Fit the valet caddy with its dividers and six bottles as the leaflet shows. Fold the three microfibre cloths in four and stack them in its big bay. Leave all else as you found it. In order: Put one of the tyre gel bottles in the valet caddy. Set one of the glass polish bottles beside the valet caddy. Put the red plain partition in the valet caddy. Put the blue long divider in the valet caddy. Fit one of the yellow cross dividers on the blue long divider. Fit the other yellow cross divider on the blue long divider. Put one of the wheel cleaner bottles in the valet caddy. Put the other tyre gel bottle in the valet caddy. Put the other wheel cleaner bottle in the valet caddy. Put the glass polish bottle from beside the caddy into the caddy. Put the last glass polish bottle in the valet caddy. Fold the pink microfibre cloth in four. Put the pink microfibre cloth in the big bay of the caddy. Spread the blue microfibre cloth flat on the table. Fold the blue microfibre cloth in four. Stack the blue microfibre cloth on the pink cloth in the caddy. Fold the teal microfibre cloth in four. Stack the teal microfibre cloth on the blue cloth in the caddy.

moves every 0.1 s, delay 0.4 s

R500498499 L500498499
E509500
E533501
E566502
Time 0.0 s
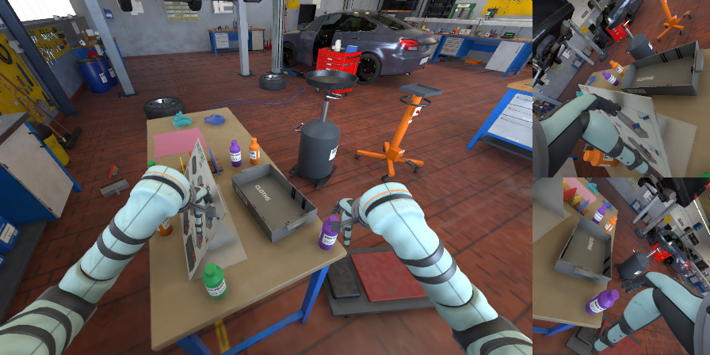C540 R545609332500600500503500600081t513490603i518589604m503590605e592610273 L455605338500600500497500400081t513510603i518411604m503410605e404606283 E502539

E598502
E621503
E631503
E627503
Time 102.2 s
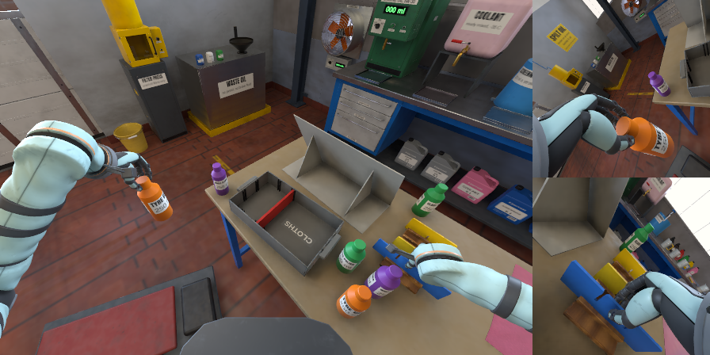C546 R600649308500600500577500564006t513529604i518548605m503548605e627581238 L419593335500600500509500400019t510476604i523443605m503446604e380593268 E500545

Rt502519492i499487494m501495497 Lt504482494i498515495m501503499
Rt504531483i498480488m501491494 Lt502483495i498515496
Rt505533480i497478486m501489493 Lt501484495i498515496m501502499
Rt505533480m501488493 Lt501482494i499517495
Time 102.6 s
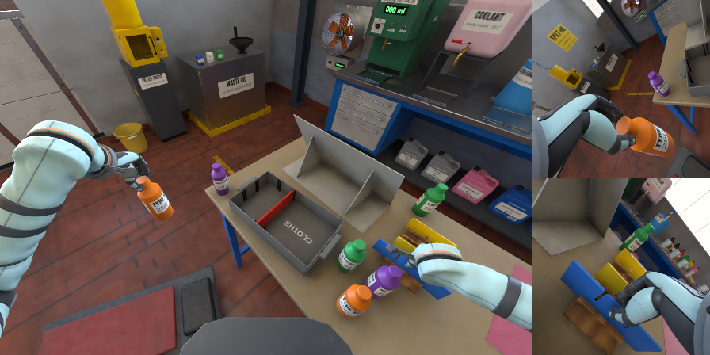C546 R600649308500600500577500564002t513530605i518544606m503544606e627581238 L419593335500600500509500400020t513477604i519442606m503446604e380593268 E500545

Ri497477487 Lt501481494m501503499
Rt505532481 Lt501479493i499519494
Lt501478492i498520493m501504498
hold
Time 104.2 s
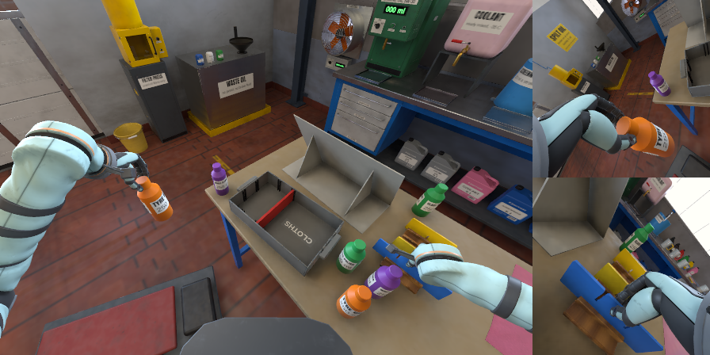C546 R600649308500600500577500564000t513533603i518543605m502544604e627581238 L419594335500600500509500400020t514476604i517441606m503446604e380593268 E500545

R500486498 Lt502479493i498519494m501504499
R500484498
R500484499i498476486
R500485499 Li498518494
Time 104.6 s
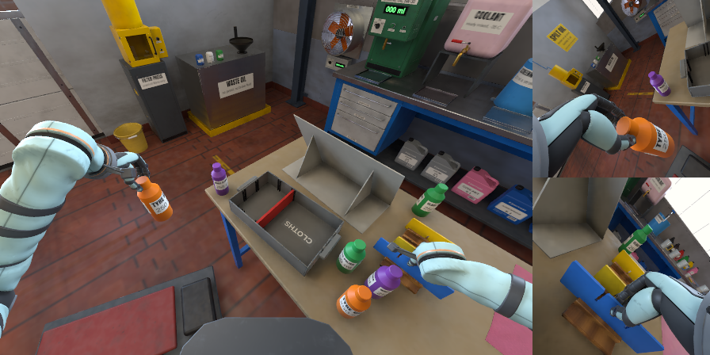C546 R600646308500600500577500564000t513533603i518543605m502544604e628579238 L419594335500600500509500400020t513477604i519442606m503445604e380593268 E500545

R500485499 Lt502480493
R501488499
R500492499
R500495499
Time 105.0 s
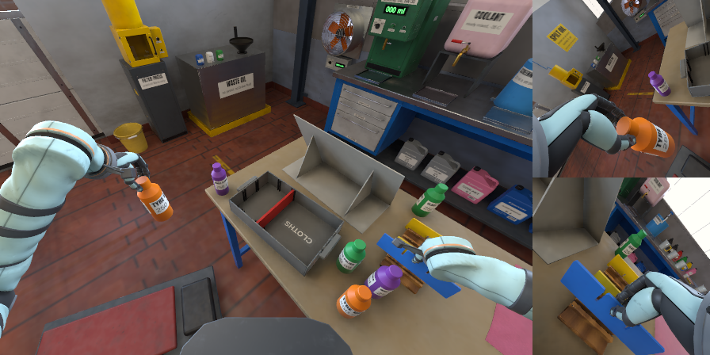C546 R600639308500600500577500564000t513533603i517543605m502543604e629574238 L419594335500600500509500400021t513477604i518441606m503445605e380593268 E500545

hold
hold
hold
R500490499
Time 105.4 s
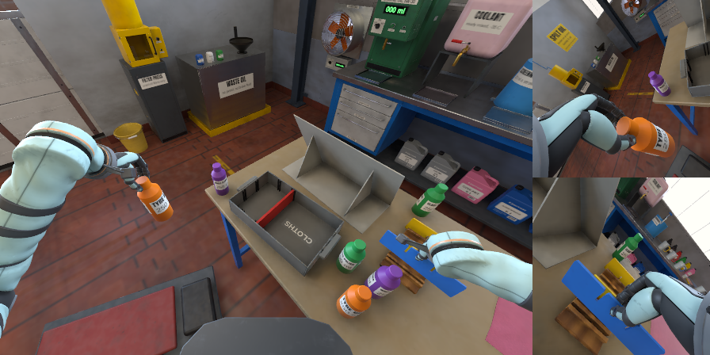C546 R600636308500600500577500564000t513533603i517543605m502543604e630572238 L419594335500600500509500400021t513477604i518441606m503445605e380593268 E500545

R500480500500499500500
R501472500
R501467500500499500500e505465504
R501463501500498500500e503459505
R500463502500496500500
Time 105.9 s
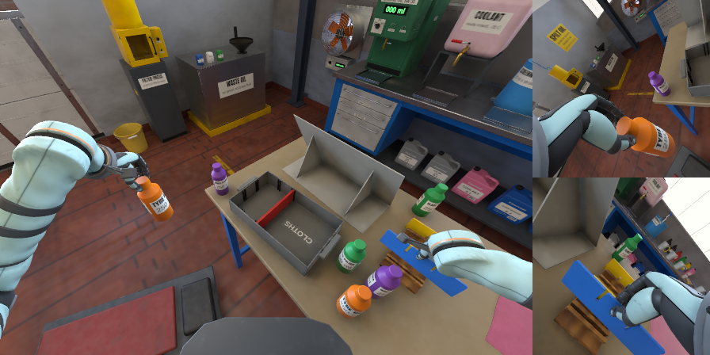C546 R600633308500600500577500564000t513533603i517543605m502543604e631568239 L419594335500600500509500400021t513477604i518441606m503445605e380593268 E500545

R496469504500492500500
R493476507500487500500
R491484508500485500500
R490490507500485500500
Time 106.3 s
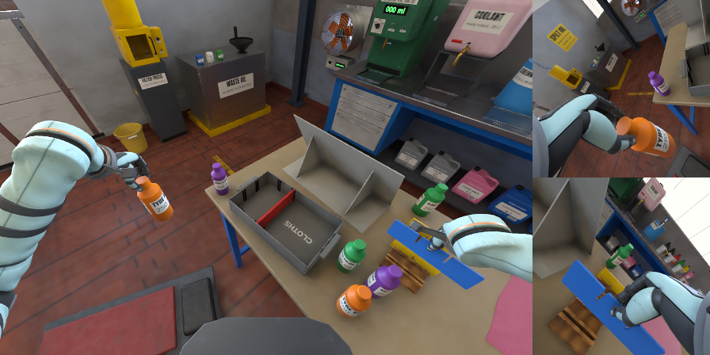C546 R601621309500600500575500566000t513533603i517543605m502543604e632556240 L419594335500600500509500400021t513477604i518441606m503445605e380593268 E500545

R490493507500485501500
R489495507500485501500
R487496507500485500500
R486496507500485500500
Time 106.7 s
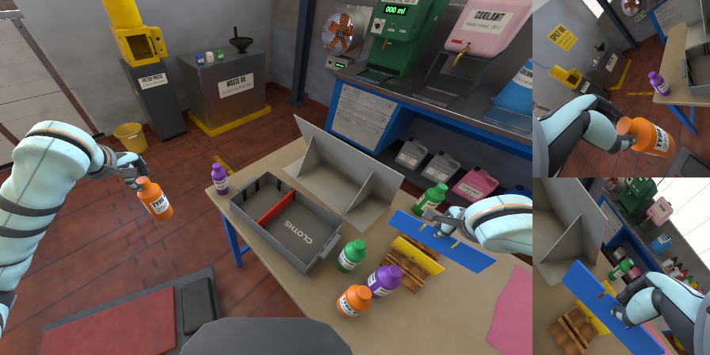C546 R598610312500600500562500578000t513533603i517543605m502543604e631543240 L419594335500600500509500400021t513477604i518441606m503445605e380593268 E500545

R483496507501485501500
R479496507501485501500t504532481i498476485
R472497505500486500500
R466498504500487500500
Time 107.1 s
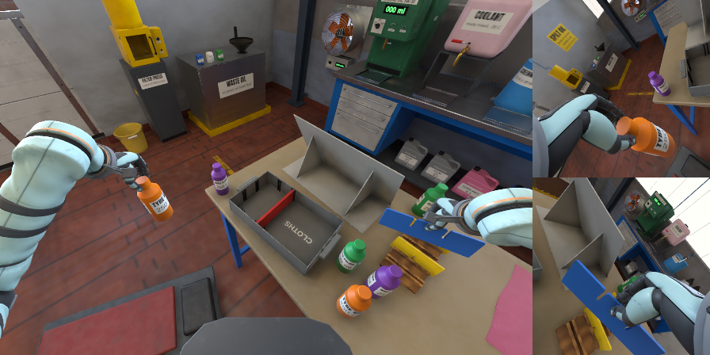C546 R593608315500600499543500590000t513533603i517543605m502543604e631543241 L419594335500600500509500400021t513477604i518441606m503445605e380593268 E500545

R464498505500487500500
R463498504500488500500
R462498503500488501500
R462499504500488501500
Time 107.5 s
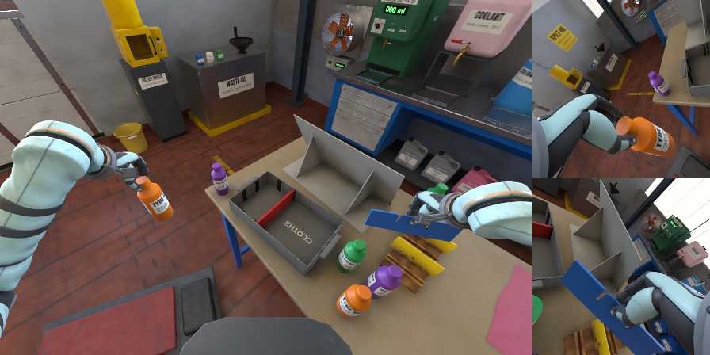C546 R581607319500600500519500598000t512533603i518543605m502543604e631555247 L419593335500600500509500400021t513477604i518441606m503445605e380593268 E500545

R463499506500488500500
R465499509500488500500
R466500512501487501500
R466501515501487501500
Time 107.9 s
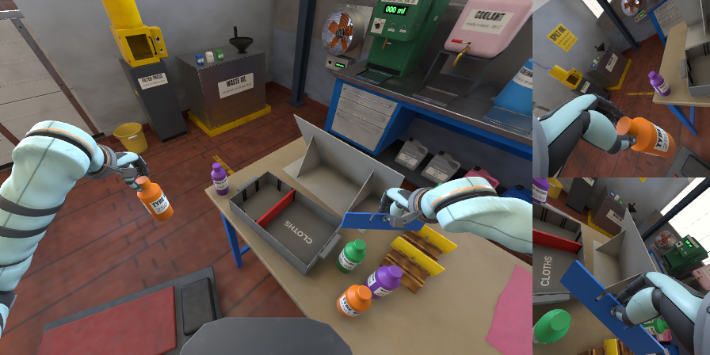C546 R567607321500600500502500600000t512533603i518543605m502543604e629565255 L419594335500600500509500400021t513477604i518441606m503445605e380593268 E500545

R468502517500487501500
R469502518500487501500e477517524
R469501519501487500500e475516524
R469502519501487500500
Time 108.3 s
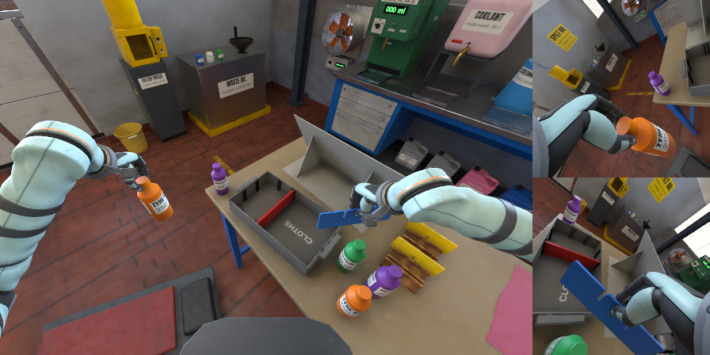C546 R551608325500600500483500598000t512533603i518543605m502543604e621575269 L419594335500600500509500400021t513477604i518441606m503445605e380593268 E500545

R470502519500487501500
R470502519500488501500
R471504520501489501500
R472505521501491501500
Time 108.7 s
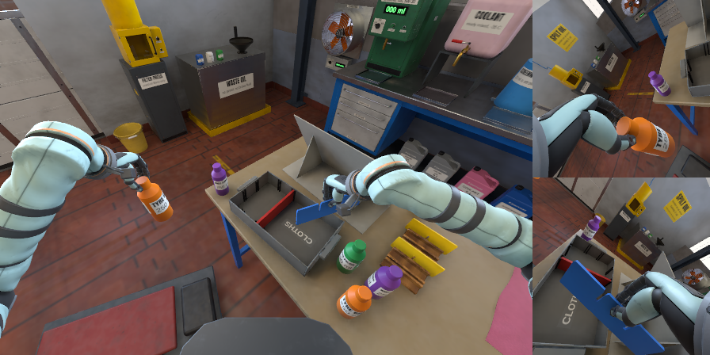C546 R536609334500600500463501593000t512533603i518543605m502543604e611582281 L419594335500600500509500400021t513477604i518441606m503445605e380593268 E500545

R473506521501493501500
R473507522501493500500
R473507522501494501500
R474508522501495501500
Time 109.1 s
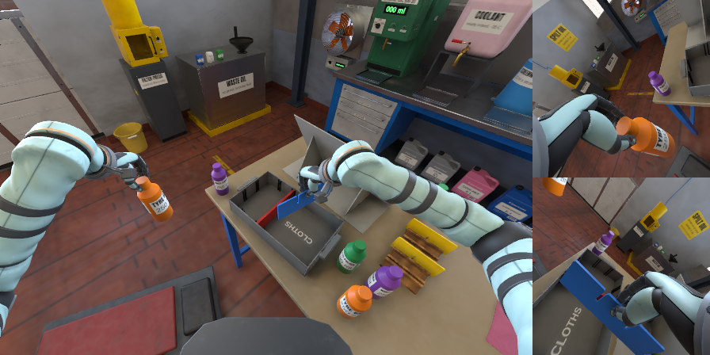C546 R521612344500600499445501583000t512533603i518543605m502543604e596586293 L419594335500600500509500400021t513477604i518441606m503445605e381593267 E500545

R475508523501495501500
R475508523500495501500
R475509523500495501500
R476510521501496501500
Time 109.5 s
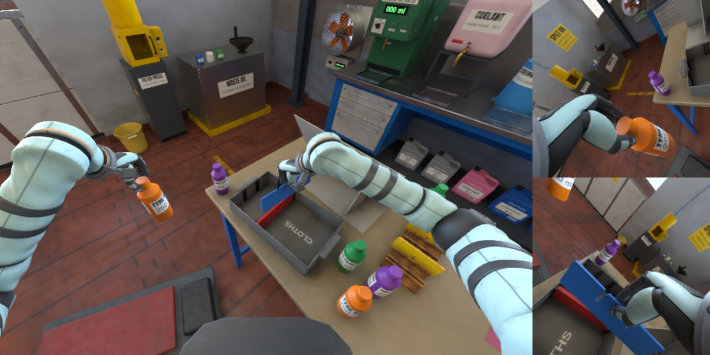C546 R510615353500600500437500578000t512533603i518543605m502543604e587587298 L419594335500600500509500400021t513477604i518441606m503445605e381593267 E500545

R483515515501497501500
R492520508
R499518503
R502514500501500500500
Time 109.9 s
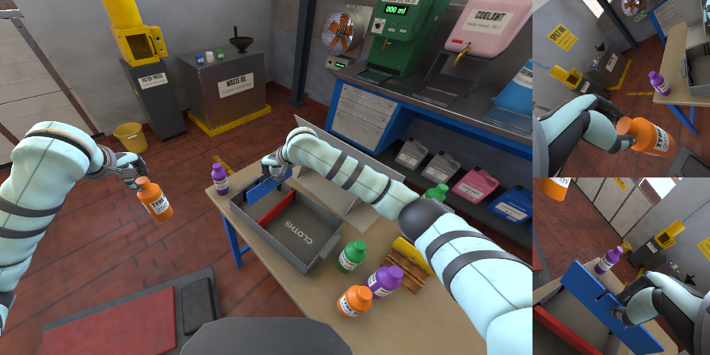C546 R497620363500600499430501572000t512533603i518543605m502543604e572586304 L419594335500600500509500400021t513477604i518441606m503445605e381593267 E500545

R502507499
Ri498476484m503488493
hold
R501499498
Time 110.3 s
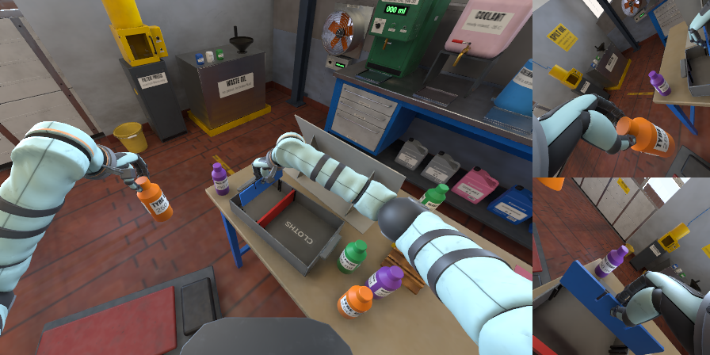C546 R492628368499600499428500570000t512533603i518543605m502543604e564588304 L419594335500600500509500400021t513477604i518441606m503445605e381593267 E500545

hold
hold
hold
hold
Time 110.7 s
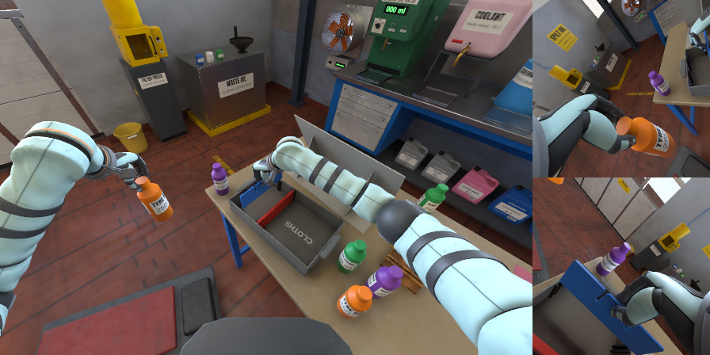C546 R492630368499600500428500570000t512533603i517543605m502543604e564589304 L419594335500600500509500400021t513477604i518441606m503445605e381593267 E500545

hold
R502498499
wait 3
R502498499501500501500
R502499499502500502500
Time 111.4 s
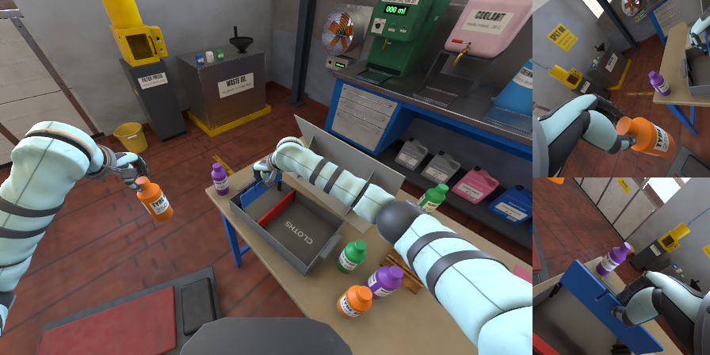C546 R492630368499600500428500570000t512533603i517543605m502543604e565589304 L419594335500600500509500400021t513477604i518441606m503445605e381593267 E500545

R501499498502499502500
R501499498502499502500
R501500499502499503500
R502501499502499503500
R502500499503500503500
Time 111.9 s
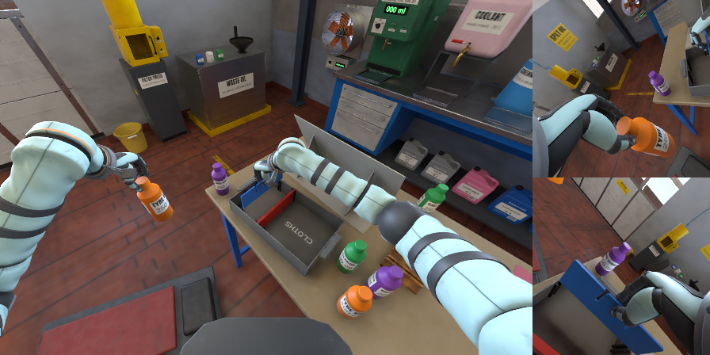C546 R493630369498600501428498570000t512533603i517543605m502543604e565590303 L419594335500600500509500400021t513477604i518441606m503445605e381593267 E500545

R502500499503500503500
hold
R501499498501499501500
hold
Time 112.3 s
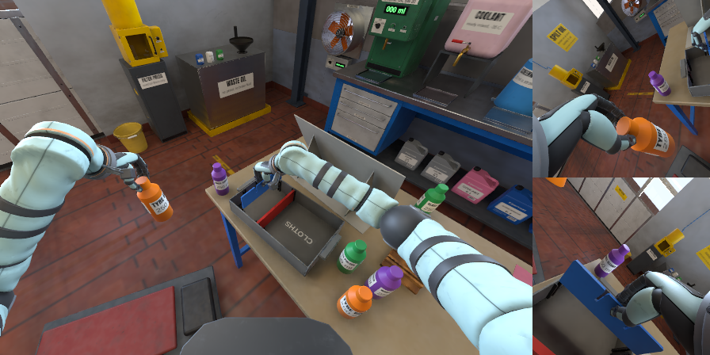C546 R492631369494600504427493568000t512533603i517543605m502543604e567591302 L419594335500600500509500400021t513477604i518441606m503445605e381593267 E500545

hold
hold
hold
hold
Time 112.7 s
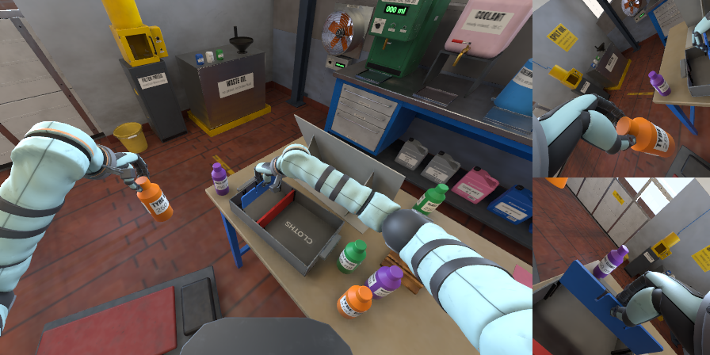C546 R492632369491599507427489567000t512533603i517543605m502543604e568593301 L419594335500600500509500400021t513477604i518441606m503445605e381593267 E500545

R501499499
R501500499
R501501500
R501501500
R501501499
R502502499
R501503499
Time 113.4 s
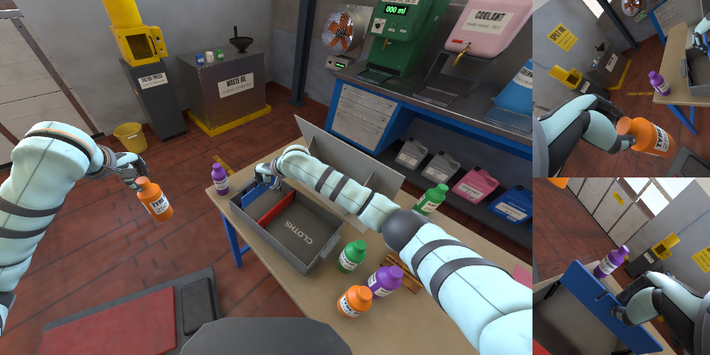C546 R492632369491599507427489567000t512533603i517543605m502543604e568593301 L419594335500600500509500400021t513477604i518441606m503445605e381593267 E500545

R501503498
R501503498
R501503499
R501502499
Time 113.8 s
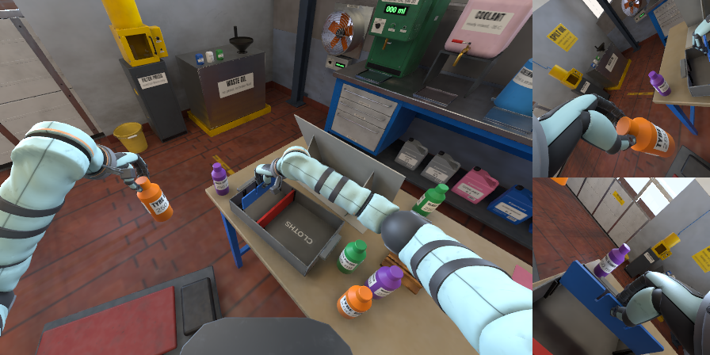C546 R493634369491599507427489567000t512533603i517543605m502543604e567593300 L419594335500600500509500400021t513477604i518441606m503445605e381593267 E500545

R501502498
R501503498
R501504499
R501503499
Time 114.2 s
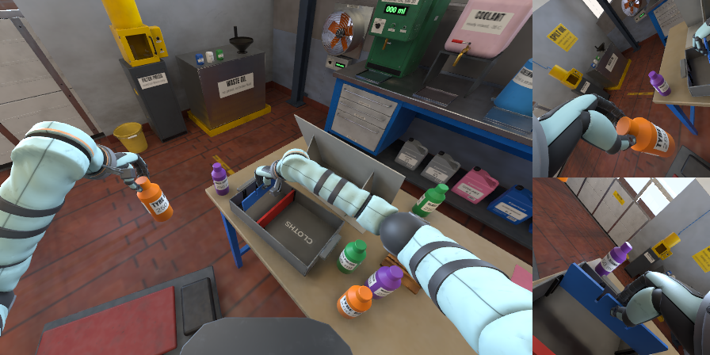C546 R492636369491599507427489567000t512533603i517543605m502543604e567594300 L419594335500600500509500400021t513477604i518441606m503445605e381593267 E500545

R501503499t505532481i498476485m502489494
R502503499
R502503499
R501503499
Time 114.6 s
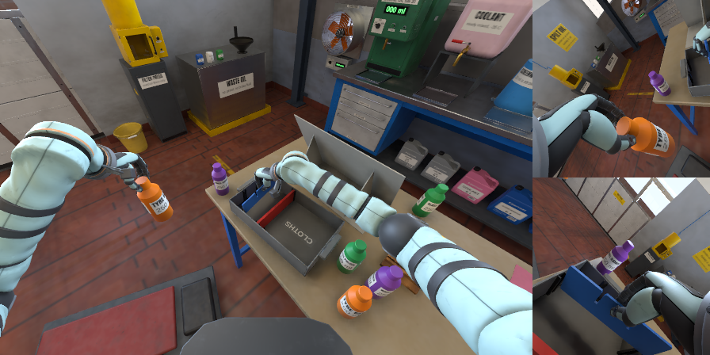C546 R492638369491599507427489567000t512533603i517543605m502543604e566595300 L419594335500600500509500400021t513477604i518441606m503445605e381593267 E500545

R501503499
R501503499
R501503499
R501503498
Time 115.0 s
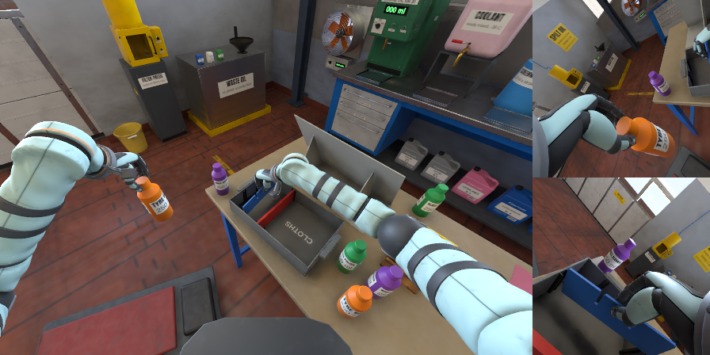C546 R492640369492599507427489567000t512533603i518543605m502543604e566595299 L419594335500600500509500400021t513477604i518441606m503445605e381593267 E500545

R501504498
R501504499
R501503499
R501498499
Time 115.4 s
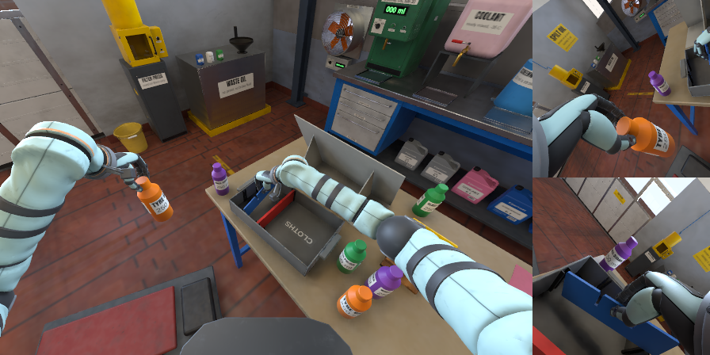C546 R492641369492599507427489567000t512533603i518543605m502543604e565596299 L419594335500600500509500400021t513477604i518441606m503445605e381593268 E500545

hold
hold
hold
hold
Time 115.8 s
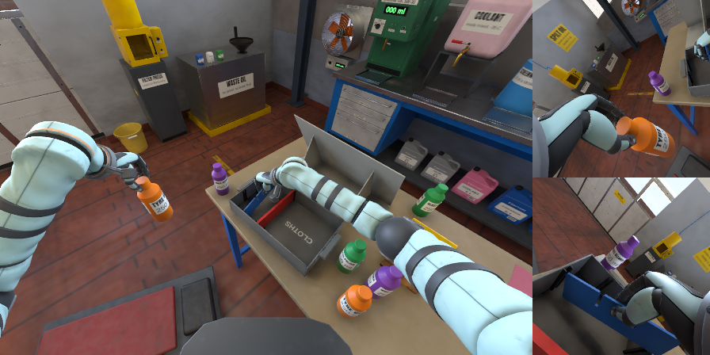C546 R492642369492599507427489567000t512533603i518543605m502543604e565596299 L419594335500600500509500400021t513477604i518441606m503445605e381593268 E500545

hold
R502497498499500501500
R502496498
R501494499498500501500
R501493498498500502500
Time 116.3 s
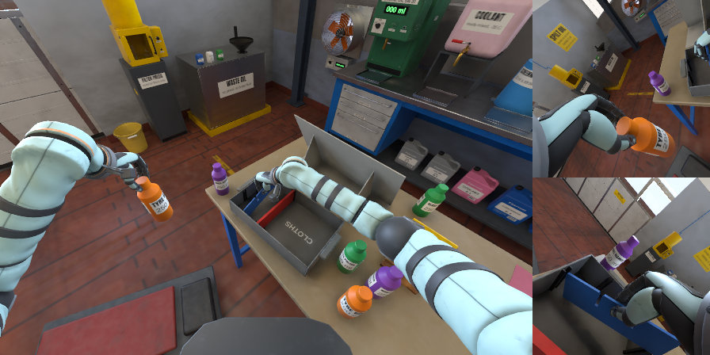C546 R492642369492599507427489567000t512533603i518543605m502543604e565596299 L419594335500600500509500400021t513477604i518441606m503445605e381593267 E500545

R501494498497500503500
R501495498497500503500
R501494499497500503500
R501494499497500503500
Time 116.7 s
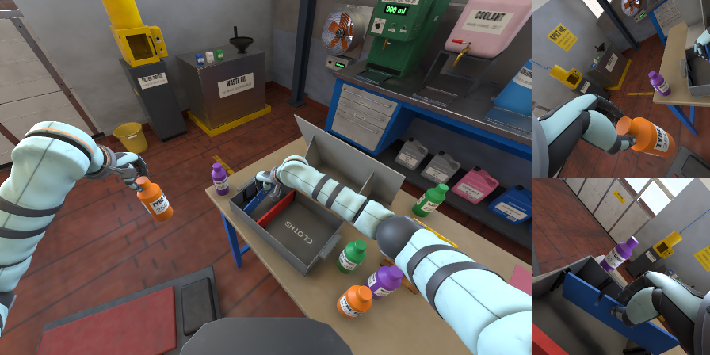C546 R492641369491599506427490568000t512533603i518543605m502543604e565596299 L419594335500600500509500400021t513477604i518441606m503445605e381593267 E500545

R501495498496500503500
R501496498496500503500
R501496498497500504500
R501495498497500504500 Lt503480493
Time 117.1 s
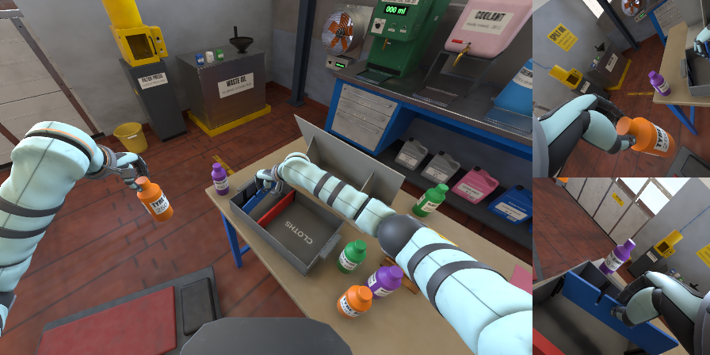C546 R492639369487599501427489568000t512533603i518543605m502543604e566595300 L419594335500600500509500400021t513477604i518441606m503445605e381593267 E500545

R501495499497500503500
R501495499497500503500
R501495499497500503500
R502496499497500503500
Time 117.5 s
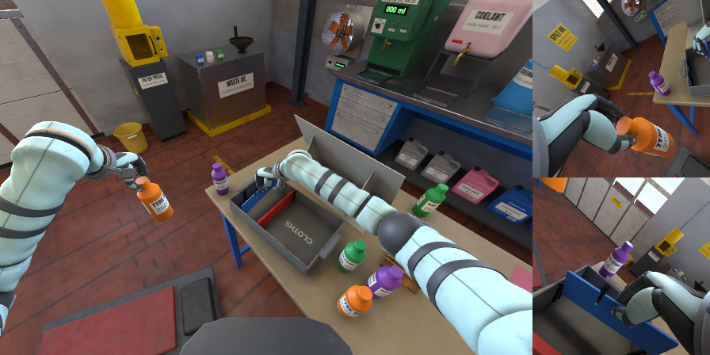C546 R492637368482598496428489568000t512533603i518543605m502543604e566594300 L419594335500600500509500400021t513477604i518441606m503445605e381593267 E500545

R502496499496500503500
R501495499497500504500
R501495499497500503500
R501496499497500502500
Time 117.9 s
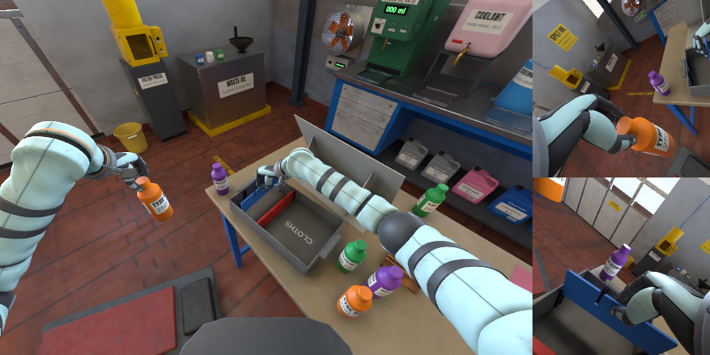C546 R492636368478597492428490569000t512533603i518543605m502543604e566594300 L419594335500600500509500400021t514477604i518441606m503446605e381593267 E500545

R501496498498500502500
R501496498499500502500t506533480i498475484
hold
hold
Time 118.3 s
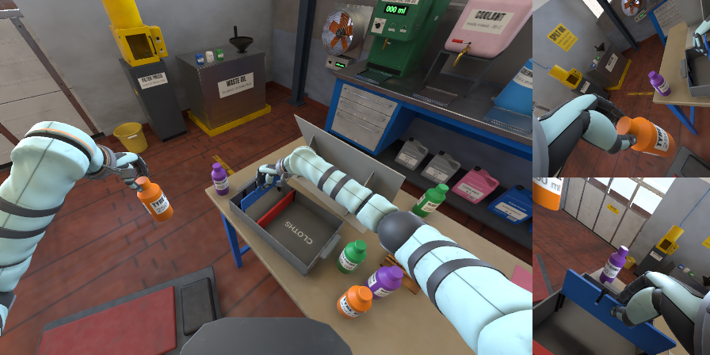C546 R492635368474596487429490569000t512533603i518543605m502543604e566593300 L419594335500600500509500400021t514477604i518441606m503446605e381593267 E500545

hold
hold
Lt501480494
hold
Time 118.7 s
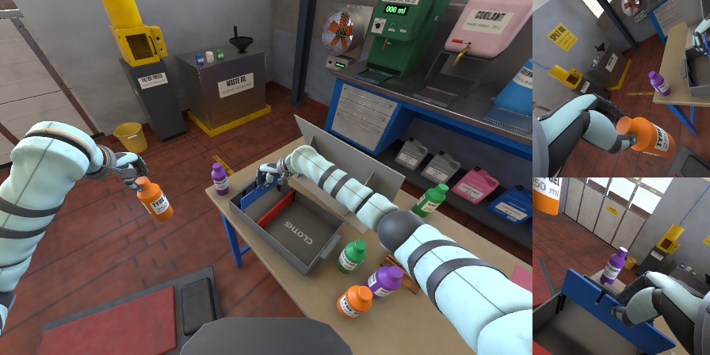C546 R492634368472595485429490570000t512533603i517543605m502544605e566593301 L419594335500600500509500400021t514477604i518441606m503446605e381593267 E500545

hold
R501497499501500499500
R500496498 Lt501482494
R500494498501500499500 Li498517495m501503499
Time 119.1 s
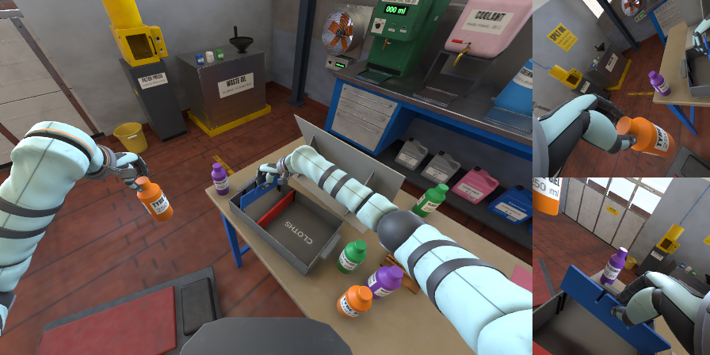C546 R492634368472595485429490570000t512533603i517543605m502544605e566593301 L419594335500600500509500400021t514477604i518441606m503446605e381593267 E500545

R500493498502501498500
R500493498502501498500
R501494498502500498500
R503495500
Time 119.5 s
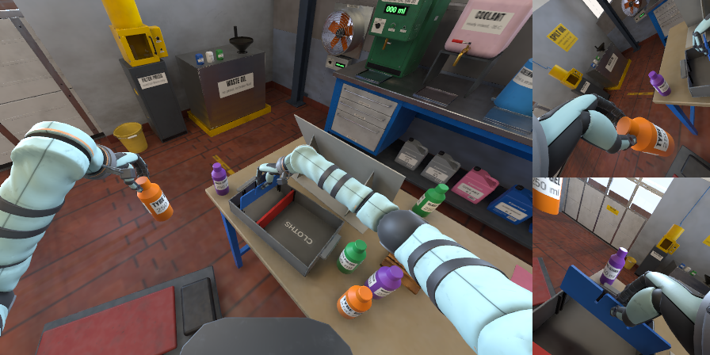C546 R492634368473595486429490570000t512533603i517543605m502544605e566593301 L419594335500600500509500400021t513477605i518442606m503446605e381593267 E500545

R504496502501500499500
hold
R502498500
hold
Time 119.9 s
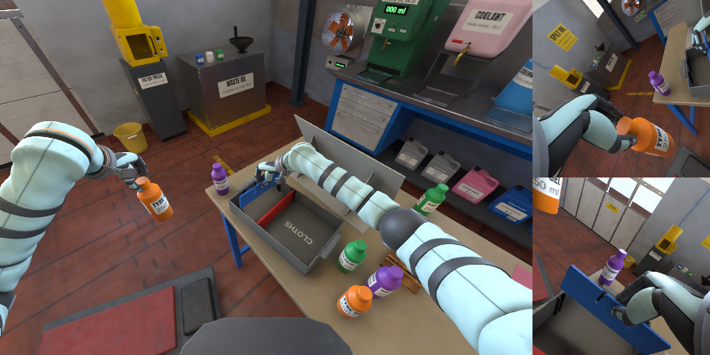C546 R492632368476596489429490570000t512533603i517543605m502544605e567592301 L419594335500600500509500400021t514477605i517441606m503446605e381593267 E500545

hold
Lt500481494i500517495
hold
hold
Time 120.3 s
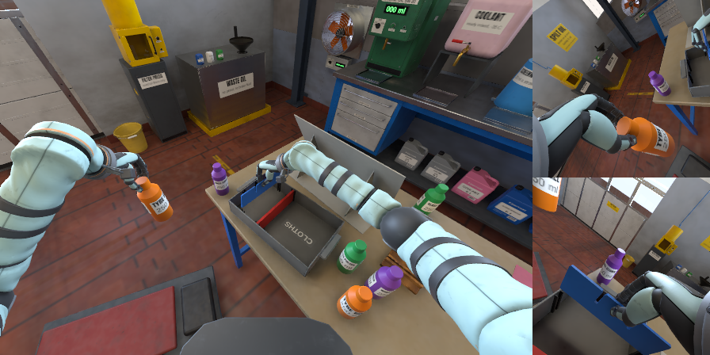C546 R492631369477597490429490570000t512533603i517543605m502544605e567592302 L419594335500600500509500400021t514477605i517441606m504446605e381593267 E500545

R501497498
hold
R501498498
R500499497
R500500497
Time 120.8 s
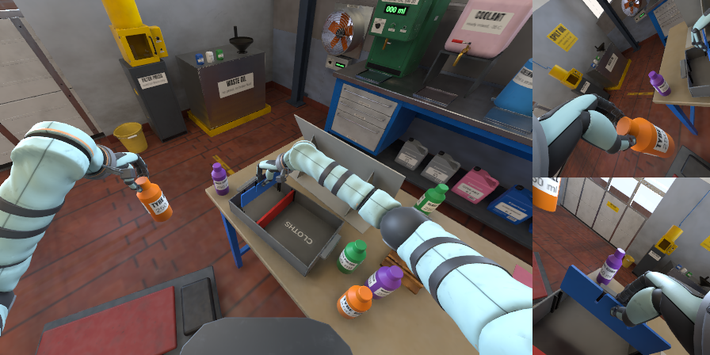C546 R492631369477597490429490570000t512533603i517543605m502544605e567592302 L419594335500600500509500400021t512477605i517442606m504445605e381593267 E500545

R501501498
R501501499
R501501499
R501501499
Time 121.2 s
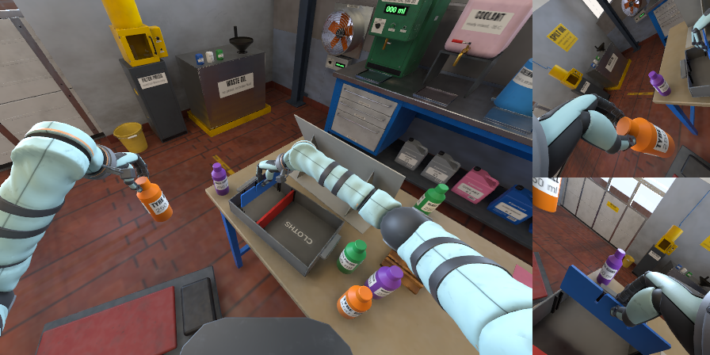C546 R492631369477597490429490570000t512533603i517543605m502544605e567592302 L419594335500600500509500400021t512477605i517442606m504445605e381593267 E500545

R501501498
R502501498
R502501499
R502500500
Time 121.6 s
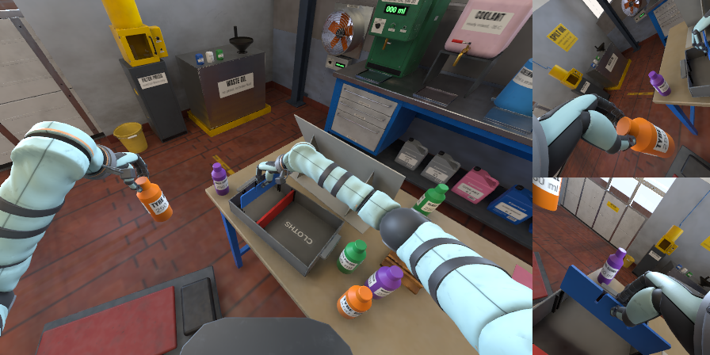C546 R492632369477597490429490570000t512533603i517543605m502544605e566592301 L419594335500600500509500400021t512477605i517442606m504445605e381593267 E500545

R502499500
Lt502482495
R502498499
hold
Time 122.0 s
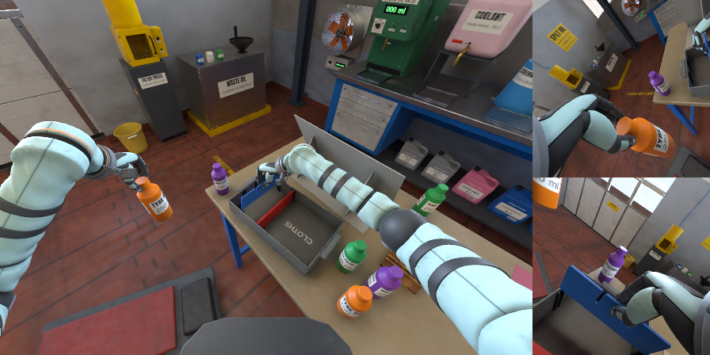C546 R492634368477597489429490570000t512533603i517543605m502544605e566593301 L419594335500600500509500400021t512477605i517442606m504445605e381593267 E500545

hold
Lt501483495i499515495m501502499
Lt501484495
hold
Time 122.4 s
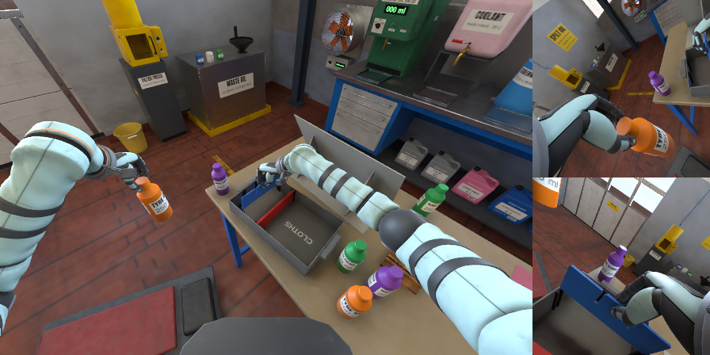C546 R493634369477597490429490570000t512533603i517543605m502544605e566593301 L419594335500600500509500400021t512477605i517442606m504445605e381593267 E500545

Rt506532481m502487493 Lt502483495
Lt502480494i499516495m500503499
Lt502479493
Rm501489493 Li499517495
R501499499501500499500 Lm501504499
